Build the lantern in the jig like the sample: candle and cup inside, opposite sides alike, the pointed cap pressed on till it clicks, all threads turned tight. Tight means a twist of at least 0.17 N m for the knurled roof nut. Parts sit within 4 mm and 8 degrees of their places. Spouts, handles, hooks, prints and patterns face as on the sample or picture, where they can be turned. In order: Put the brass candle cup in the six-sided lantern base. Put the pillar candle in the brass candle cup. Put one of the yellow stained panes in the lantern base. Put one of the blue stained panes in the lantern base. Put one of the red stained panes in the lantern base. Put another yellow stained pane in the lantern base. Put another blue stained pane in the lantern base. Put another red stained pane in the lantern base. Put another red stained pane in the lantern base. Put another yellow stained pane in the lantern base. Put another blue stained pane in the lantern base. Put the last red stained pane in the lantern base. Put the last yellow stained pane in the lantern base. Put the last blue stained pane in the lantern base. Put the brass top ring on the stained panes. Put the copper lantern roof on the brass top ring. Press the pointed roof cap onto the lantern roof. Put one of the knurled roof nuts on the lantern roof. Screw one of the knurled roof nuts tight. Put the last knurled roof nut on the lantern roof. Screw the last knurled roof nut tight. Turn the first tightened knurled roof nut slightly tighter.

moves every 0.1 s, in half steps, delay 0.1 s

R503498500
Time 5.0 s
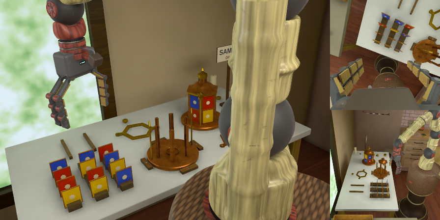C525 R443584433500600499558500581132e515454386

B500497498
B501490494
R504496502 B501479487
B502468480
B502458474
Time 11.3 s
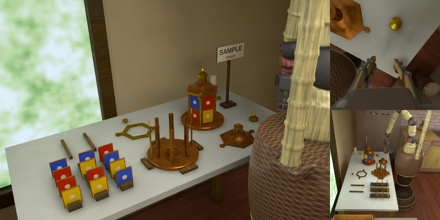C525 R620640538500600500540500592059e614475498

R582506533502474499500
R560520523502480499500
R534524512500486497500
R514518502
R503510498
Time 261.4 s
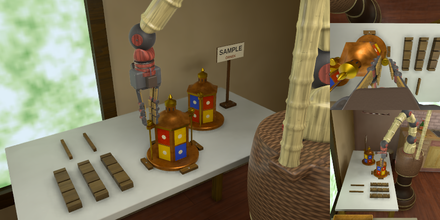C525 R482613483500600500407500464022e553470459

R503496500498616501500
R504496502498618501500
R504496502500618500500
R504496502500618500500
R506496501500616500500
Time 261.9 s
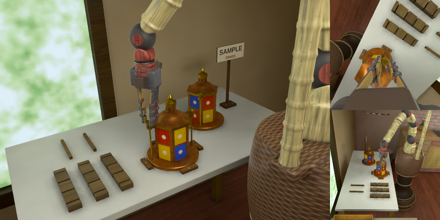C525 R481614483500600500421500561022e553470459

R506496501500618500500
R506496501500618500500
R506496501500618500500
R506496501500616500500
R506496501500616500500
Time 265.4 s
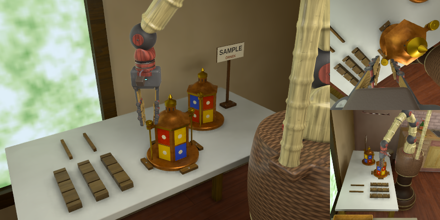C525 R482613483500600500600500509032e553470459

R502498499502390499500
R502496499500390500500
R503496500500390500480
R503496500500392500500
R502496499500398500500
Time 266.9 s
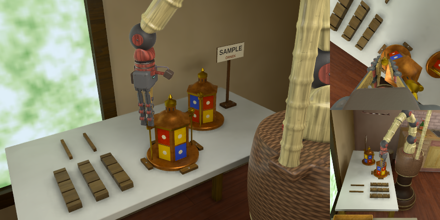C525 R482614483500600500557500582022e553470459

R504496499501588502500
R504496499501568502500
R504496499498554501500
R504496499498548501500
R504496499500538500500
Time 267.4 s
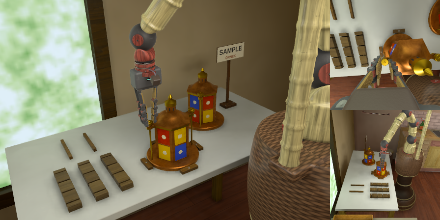C525 R482614483500600500592500539022e553470459

R504496499500526500500
R504496499500520500500
R504496499500518500500
R504496499500518500500
R504496499500518500500
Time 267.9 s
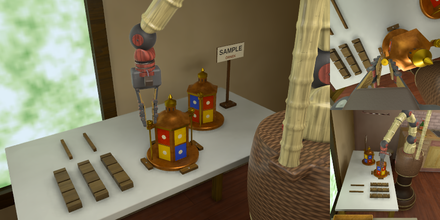C525 R482614483500600500598500519022e553470459

R504496499500518500500
R504496499500516500500
R504496499500516500500
R506496501500518500500
R506496501500518500500
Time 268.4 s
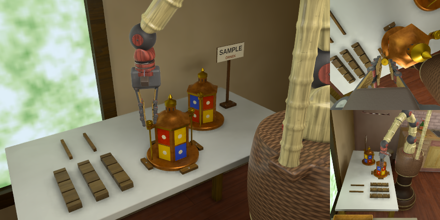C525 R482614483500600500600500505022e553470459

R506496501500520500500
R506496501500530500500
R506496501500542500500
R506496501500550500500
R506496501500550500500
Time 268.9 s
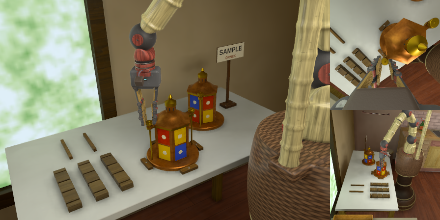C525 R481613483500600500598500478022e553470459

R506496501500538500500
R506496501502526499500
R503496500500500500500
hold
hold
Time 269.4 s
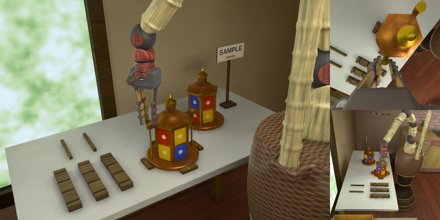C525 R481613483499600499591500459022e553470459

hold
hold
R503496500500496500512
hold
hold
hold
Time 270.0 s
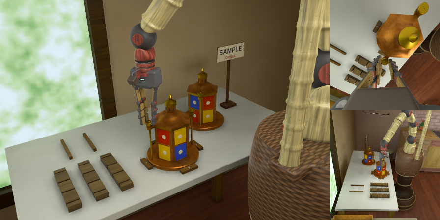C525 R481613483499600499592500460022e553470459

hold
hold
hold
hold
R503480498
R504460499
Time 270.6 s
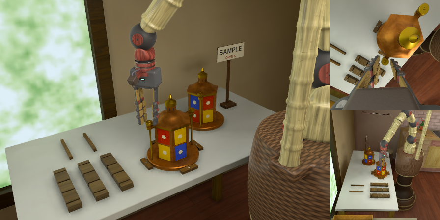C525 R481613483500600499592500461034e553470459

R511426504501498502500
R523404510500496500500
R540392520500490500500
R558402531502486499500
R576418545502480499500
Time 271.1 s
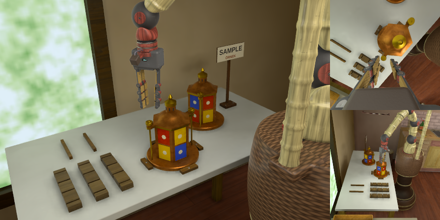C525 R487593486499600499594501466034e569460455

R588440554500476497500
R596470558500472497500
R599500559500470497500
R592538553500470497500
R578568544502474496500
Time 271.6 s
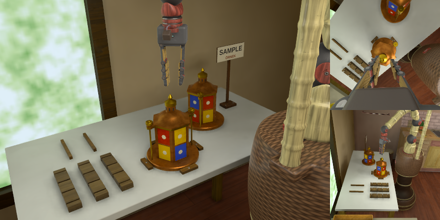C525 R509585500499600499599501487034e583456455

R556592531503478498500
R534598519502482499500
R520584510502488499500
R511562504
R506534498
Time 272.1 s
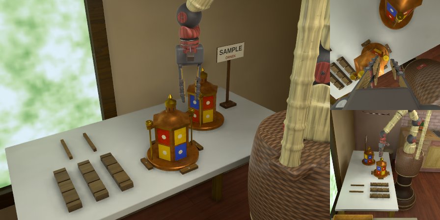C525 R518606506500600500600500503034e576462463

R505516496
hold
R503500500
R503498500
hold
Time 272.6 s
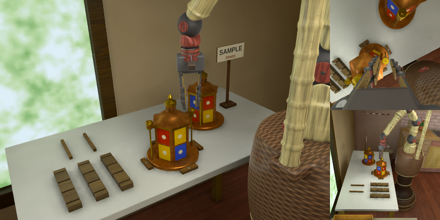C525 R519610506500600501600500503034e575463464

hold
R506502495
R510508490500500500478
R508514491
R506516495
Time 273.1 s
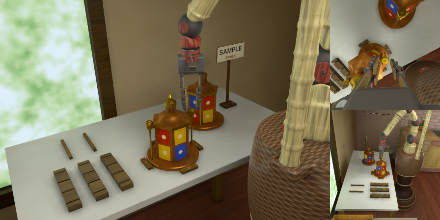C525 R520612505500600501600500503034e574463464

hold
hold
hold
hold
R506498498
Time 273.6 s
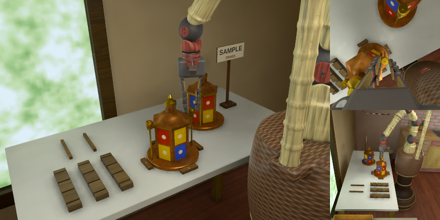C525 R519614505500600501600500503023e574464464

hold
hold
R506498498500520500500
R506498498500540500500
R506498498500550500500
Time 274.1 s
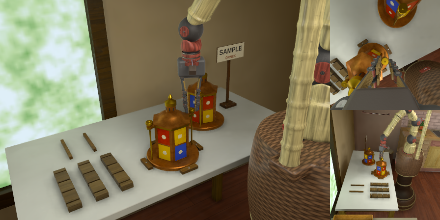C525 R519614505500600501600500495022e574464464

R506498498500550500500
R506498498500540500500
R508498497500528500500
R508498497500522500500
R508498497500520500500
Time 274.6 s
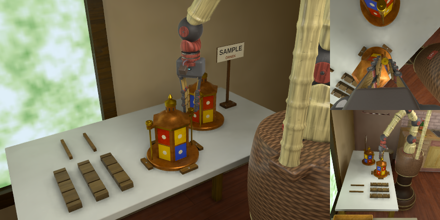C525 R519614505500600501593500464022e574464464

R508498497500520500500
R508498497500520500500
R508498497500520500500
R508498497500520500500
R508498497500520500500
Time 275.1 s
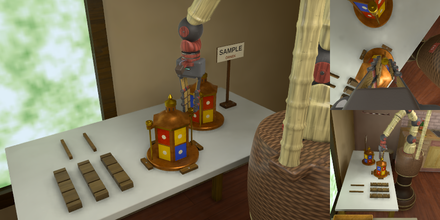C525 R519614505500600501587501450022e574464464

R504496499500496500500
hold
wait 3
R503496498500500500512
hold
hold
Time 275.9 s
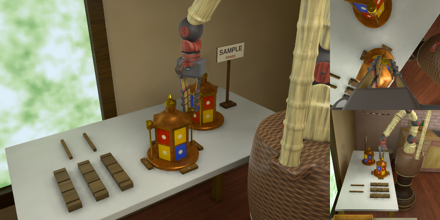C525 R519614505499600501587501451022e574464464

hold
hold
hold
hold
hold
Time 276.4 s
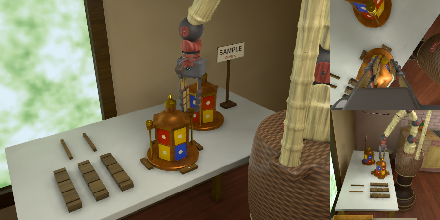C525 R519613505500600501587501451034e574464464

hold
hold
R503484500
R503466500
R511438504
R523418510500500500526
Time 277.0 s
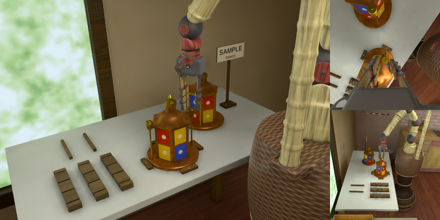C525 R519610505500600501587501451034e577462462

R541410522
R558418531
R560430533
R553444528
R537460520
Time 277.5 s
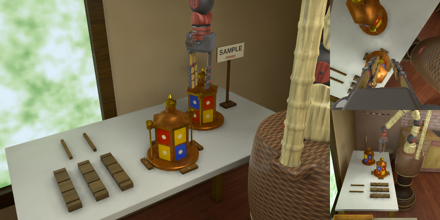C525 R530590511499600501587502451048e591455454

R524474512
R512486506
hold
hold
hold
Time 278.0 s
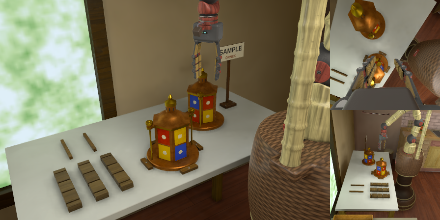C525 R534586514499600501587501451060e593455453

hold
hold
hold
hold
hold
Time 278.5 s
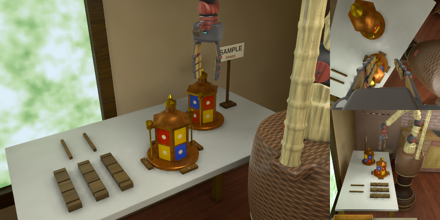C525 R534586514500600501587501451060e593455453

hold
hold
hold
hold
hold
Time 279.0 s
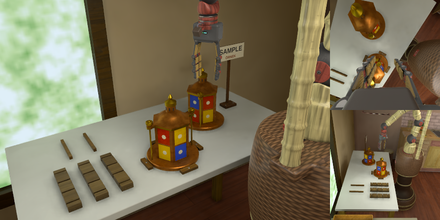C525 R534586514500600501587501451060e593455453

done
